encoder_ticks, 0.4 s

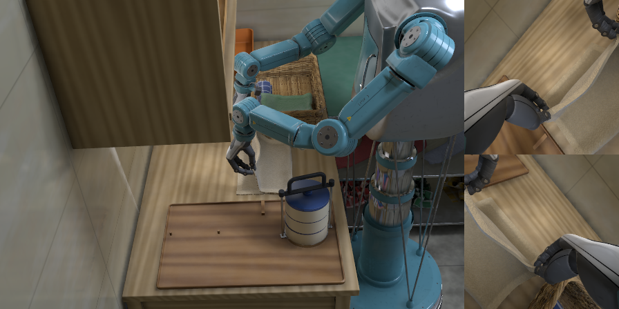R joints 37 12 -42 73 27 -86 29, 458 -125 93, -48 -5 -88, 87 8 -48, 0, tips 15 47 122, 21 57 125, 4 55 124. L joints 42 11 -50 70 31 -84 34, 458 97 92, -48 5 -87, -87 9 49, 0, tips 18 -44 122, 22 -57 126, 4 -51 123. Torso joints 454. Base. Camera 410 1417 1221, 6 -78 -63, -100 -2 -7
2472,2185,1569,2875,2353,1066,2377,0,15,47,122,21,57,125,4,55,124,2522,2177,1474,2843,2406,1093,2437,0,18,-44,122,22,-57,126,4,-51,123,454,0,0,2048

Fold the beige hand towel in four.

2509,2137,1566,2706,2356,1155,2327,0,20,75,105,20,32,113,5,46,119,2551,2120,1472,2667,2407,1183,2380,0,20,-75,105,19,-31,113,5,-45,119,454,0,0,2048
